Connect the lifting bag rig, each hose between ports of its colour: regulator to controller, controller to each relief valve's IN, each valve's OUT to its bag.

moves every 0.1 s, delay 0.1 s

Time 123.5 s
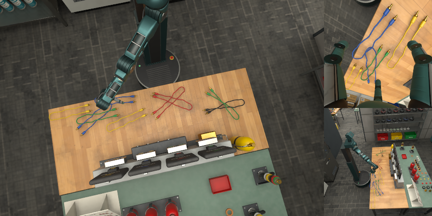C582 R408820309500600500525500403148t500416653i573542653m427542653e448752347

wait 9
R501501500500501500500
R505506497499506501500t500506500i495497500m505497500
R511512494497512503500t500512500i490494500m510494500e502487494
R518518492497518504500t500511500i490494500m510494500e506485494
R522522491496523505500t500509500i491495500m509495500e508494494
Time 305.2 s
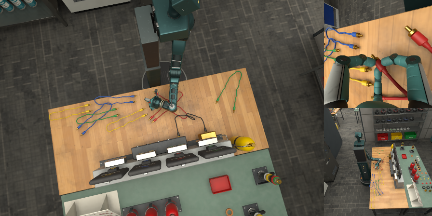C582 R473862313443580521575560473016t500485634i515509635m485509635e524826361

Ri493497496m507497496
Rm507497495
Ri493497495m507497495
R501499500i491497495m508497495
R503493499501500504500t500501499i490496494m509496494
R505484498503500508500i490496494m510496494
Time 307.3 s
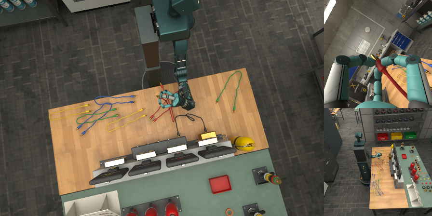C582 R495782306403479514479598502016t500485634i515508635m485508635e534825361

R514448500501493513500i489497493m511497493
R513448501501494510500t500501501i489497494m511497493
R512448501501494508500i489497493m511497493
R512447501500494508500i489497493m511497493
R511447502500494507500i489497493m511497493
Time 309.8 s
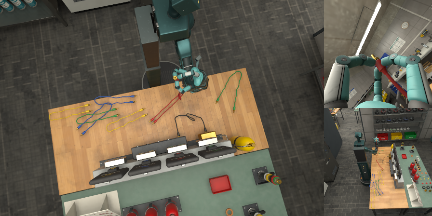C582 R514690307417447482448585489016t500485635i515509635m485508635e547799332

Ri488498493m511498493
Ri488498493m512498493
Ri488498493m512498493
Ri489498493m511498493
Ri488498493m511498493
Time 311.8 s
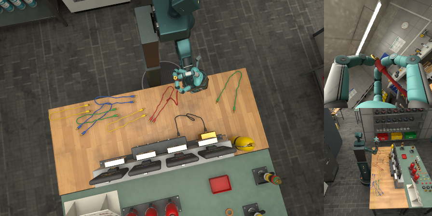C582 R514690307417447482448585489017t500483635i515508634m485508634e547799332

Ri488498493m511498493
Ri488498493m511498493
Ri489498493m511498493
Ri489499493m511498493
Ri488498493m511498493
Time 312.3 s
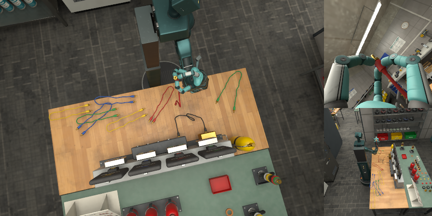C582 R514690307417447482448585489017t500483636i515508634m485508634e547799332

Ri488498494m511498494
Ri489499494m511498494
Ri488499494m511498494
Rt500501500i488498493m512498493
Ri488498493m512498493
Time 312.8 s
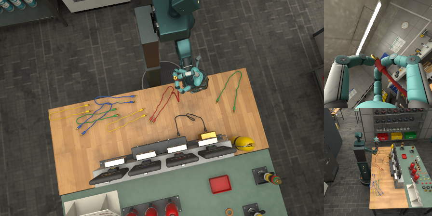C582 R514690307417447482448585489017t500483636i515508635m485508634e547799332

Ri488498494m512498493
Ri488499494m512498493
Ri488499493m512498493
Ri488498493m512498493
Ri488498493m512498493
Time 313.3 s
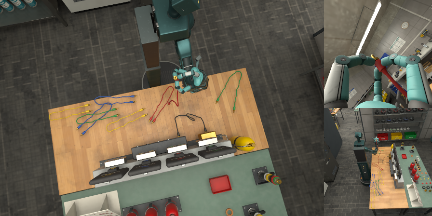C582 R514690307417447482448585489017t500483636i515508635m485508634e547799332

Ri489499493m511498493
Rt500501499i489499493m511498493
Ri489499493m512498493
Ri489499494m512498493
Ri488499494m512498494
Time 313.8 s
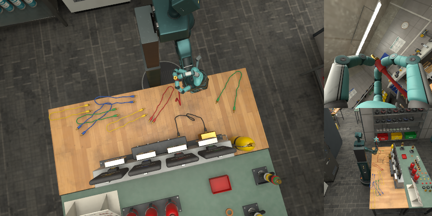C582 R514690307417447482448585489017t500483635i515508634m485508634e547799332

Ri488499494m512498494
Ri488499494m512498494
Ri488498494m512498493
Ri488498493m512498493
Ri488498493m512498493
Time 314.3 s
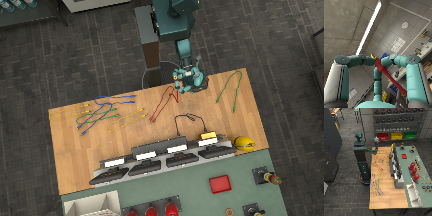C582 R514690307417447482448585489017t500483635i515508635m485508635e547799332

Ri488499493m511498493
Ri488499494m511498493
R501500501i488499494m511498493
R510500506500498500500i488499493m511498493
R522500513500496501500i488498493m511498493
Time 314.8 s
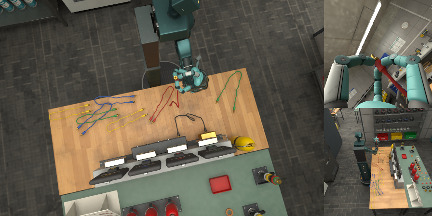C582 R514690307417447482448585488017t500483635i515508635m485508635e547799332

R536501521500495502500i488499493m511498493
R547503528499493503500i488499494m511499494
R552504530499491503500i489499494m511499494
R552505530499490502500i488499494m511498493
R551506529500490501500i488498494m512498493
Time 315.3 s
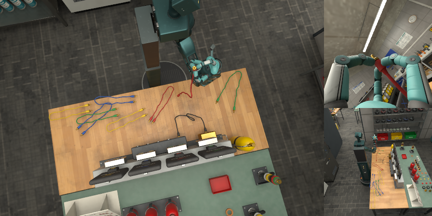C582 R537691320422444471447583480017t500483635i515508635m485508635e563803342

R552507528500489501500i488499494m512498493
R551512526499489500500i488499493m511499493
R551517525500488500500i488499493m511499493
R549522524500487500500i488499493m511498493
R546527523500486500500i489499494m511498494
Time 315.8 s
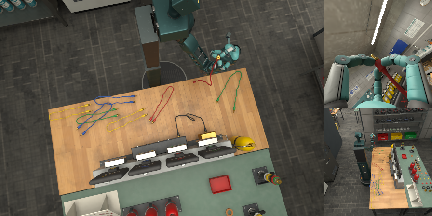C582 R566698335431443455452582469017t500483635i515508635m485508634e578807364

R544532521500486499500i489499494m511499493
R543535518501485499500i489499494m511499494
R542538513501484499500i488499494m511498494
R541541509502482498500i488499494m511498494
R539543504504481497500i489499493m512498493
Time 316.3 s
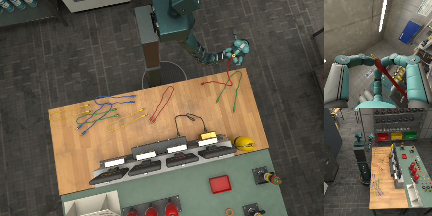C582 R590717344447445436464583458017t500483635i515508635m485508635e577816383

R537544501505481496500i488499493m512498493
R535545498507482496500i488499493m511499493
R533547496509482496500i489499494m511499494
R530549494510482496500i489499494m511499493
R526551493511482497500i489499494m511499494
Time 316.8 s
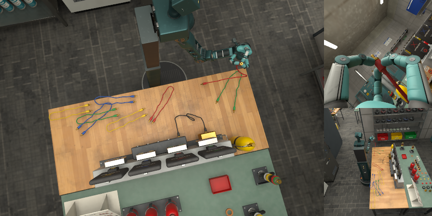C582 R610743343470457415485590459017t500483635i515508635m485508635e572821392

R520552491512483497500i488499494m511499494
R514554490513485497500i488499494m511499494
R507556490515488498500i489499494m511499494
R502557489517489499500i488499494m511499494
R499556489518490499500i488499493m511499493
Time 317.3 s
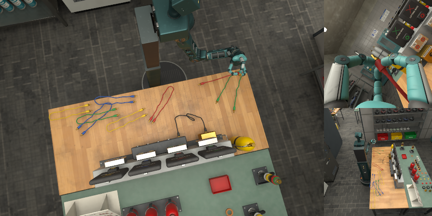C582 R619774338494480402499598480017t500483635i515508635m485508635e562826395

R498556489519492500500i488498493m511498493
R497557489520494501500i488499494m511498494
R496556488520495501500i489499494m511499494
R493555487519498501500i489499494m511499494
R489554486518502501500i488499493m512498493
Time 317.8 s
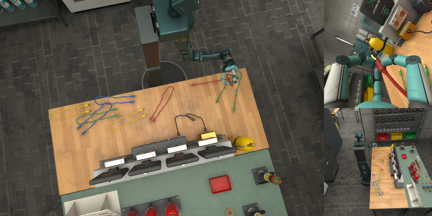C582 R618806331507516401499599515017t500483635i515508635m485508635e551831396

R483552484517504501500i488499494m512498493
R477550483517506500500i489499494m512498493
R473549482516508500500i489499494m511499493
R471547480515508500500i489499494m511499494
R471546478515509499500i488499494m511499494
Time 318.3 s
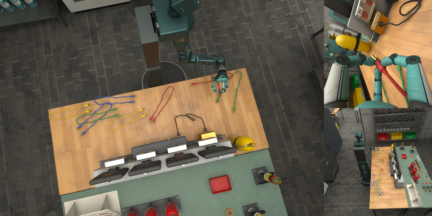C582 R606835322498545411501589545017t500483635i515508635m486508634e544832395

R472545477515509499500i488499494m511499494
R472544475514510498500i489499494m511499494
R472543473513511498500i489499494m511499494
R476534476511510498500i488498493m511499493
R482524482508508498500i488498493m512498493
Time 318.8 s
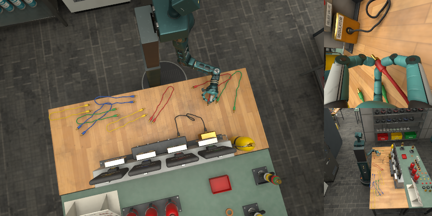C582 R590860309484567427514574565017t500483635i515508635m485508635e542832391

R490513490504505499500i488498493m512498493
Ri488499494m511499494
Ri489499494m511499494
Ri488499494m511499494
Ri488498493m512498493
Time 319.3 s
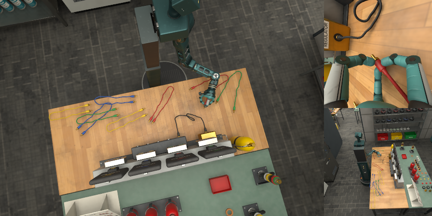C582 R587865305481571432520571568017t500483635i515508635m485508635e544832389

Ri488498493m512498493
Ri488499494m511499494
R500499499i489499494m511499494
Ri488499494m511499494
Ri488498493m512498493
Ri488498493m512498493
Ri488499494m511499494
R500502501i489499494m511499494
R500507501i488499494m511499494
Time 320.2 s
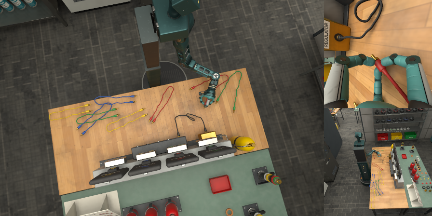C582 R587865305481571432519571568017t500483635i515508635m485508635e544832388

R500510500i488498493m512498493
R500508500i488498493m512498493
R500505500i488499494m511499494
Ri489499494m511499494
Ri488499494m511499494
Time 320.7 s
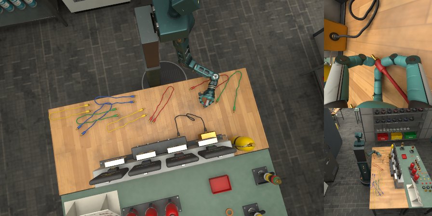C582 R587869305481571432519571568017t500483635i515508635m485508635e544832388

R500500500i488499493m512498493
Ri488498493m512498493
Ri493499496m507499496
Ri499500500m501500500
Rt500499500i501500500m499500500
Rt500498500i501501500m499501500
Rt500497500i502501499m499501499
Rt500496500m498501499
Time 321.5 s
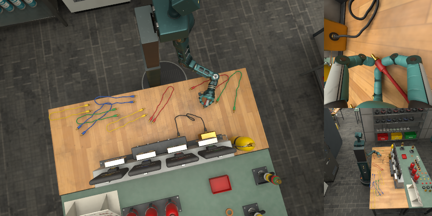C582 R587869305481571432519571568020t500483635i516509635m484509635e544832388

Rt500492501i507504500m493504500
Rt500487502i513508502m486508502
Rt500486507i516509510m484509510
Rt500484514i518510518m484509516
Rt500486514i519511517m485509516
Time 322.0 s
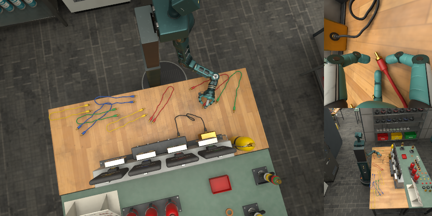C582 R587868305481571432519571568045t500469638i526515637m473516638e544832388

Ri519511513m482511513
Ri521512509m481511509
Ri522513506m480512506
Ri523513504m479512504
Rt500498500i524514502m478513502
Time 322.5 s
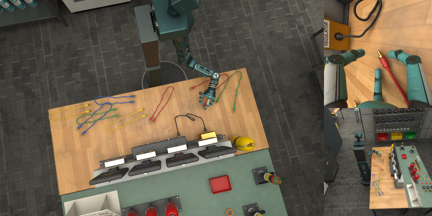C582 R588865306482570431520571567062t500456652i531518653m468519654e544832388

Ri526515501m476514501
Ri528516500m475514500
R497512498i529517499m474515499
R497505498i530517499m474515499
R493493497502501500500i528516498m475514498
R484475493502506498500i524514498
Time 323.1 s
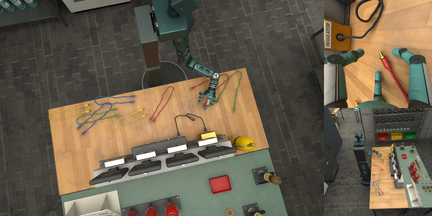C582 R587863305482571432520571568084t500454652i544526654m454527654e544832388

R471463488501511496500i513508497m496502498
R456468484502516492500i488493500m514492500
R445481482503520490500i480488500m518490500
R441490481503521490500i480489500m515491500
R440496481502520490500
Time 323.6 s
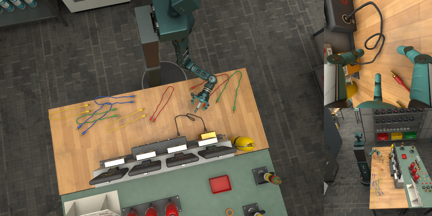C582 R565850297474577442547563562086t500454652i548528653m454526653e541832386

R440501481502520490500i495497500
R439503482502520489500
R439502483501519489500
R439500484501519490500
R439499484502520490500
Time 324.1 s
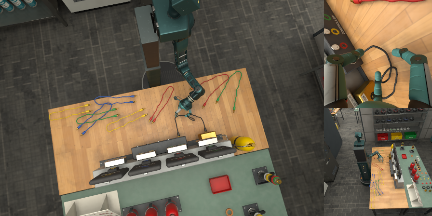C582 R532850288472585455578548542077t500453652i540523652m459523653e536831379

R438499484502520489500
R438499485501519489500
R438501487501518489500
R438504488501517489500
R442506491500516490500
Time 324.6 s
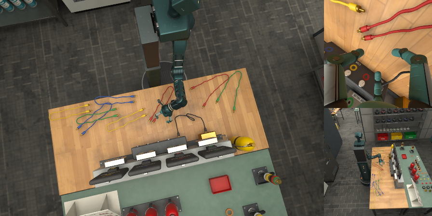C582 R498851280478592467595527512077t500453652i540523652m459523653e529827364

R455506494500513492500
R470504497500509495500
R487501499
R497500500
hold
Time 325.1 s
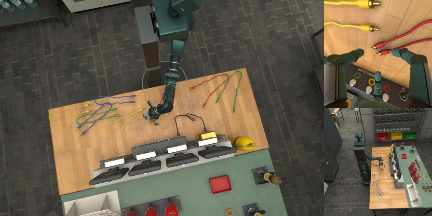C582 R481853277483594471598517495077t500453652i540523652m459523653e519822355

hold
R501515500
R500527500
R500526500
R500518500
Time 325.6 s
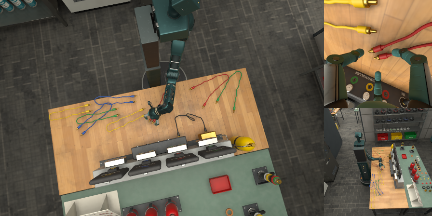C582 R481860277482594471598517495077t500453652i540523652m459523653e519823357

R500510501
R501505500
R508502495
R516501490
R518501488
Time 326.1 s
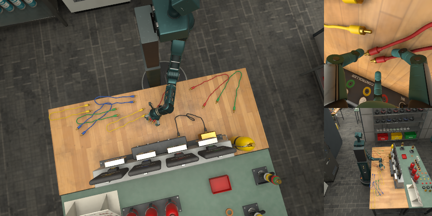C582 R483864276482594471598517495076t500453652i539523652m459523653e520823357

R519501488
R519500489i502501501
R516500490
R505499496
R494496503i502501501
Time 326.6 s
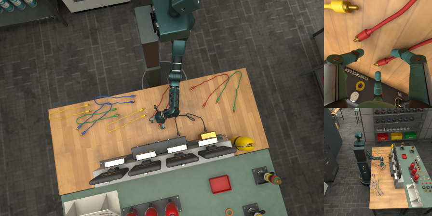C582 R492864270482594471598517496076t500453652i539523652m459523653e524821352

R491487506i502501500
R493480505i501500500
R497485502i499500499
hold
hold
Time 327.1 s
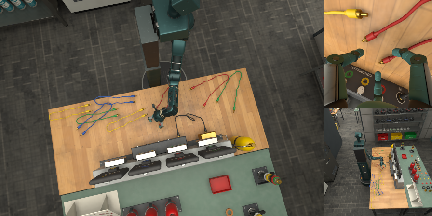C582 R489858272482594471598517495077t500453652i540523653m459523653e523821353

R500500500
R499498501t500502500i498499499m502499499
R499489501500498501500t500508493i493496492m507496492
R499481502500494502500t500511488i489493485m510494487
R500486504499485506500t500513486i489494486m511494486
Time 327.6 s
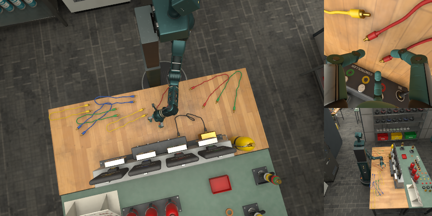C582 R489855273482594470598518498065t500459649i535520648m464521648e523821353

R501497506499478510500t500511491i491495492m510494491
R503503505500474512500t500508495i497498497m505497496
R504505503500473512500i497498499
R505507501499474512500t500503499i497498499m503498499
R507508500499474512500t500494505i497498499m504498499
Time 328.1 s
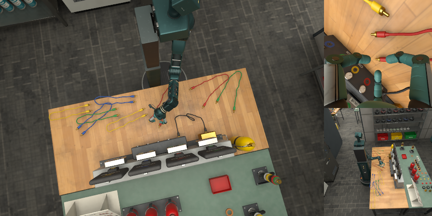C582 R490854274479590461585536539040t500473636i525514636m475514637e523827365

R508508499499474512500t500496503i494496498m507496497
R509508499498474513500t500502499i499500500m501499500
R511508500498475514500
R511509500498476514500
R509508499497481511500
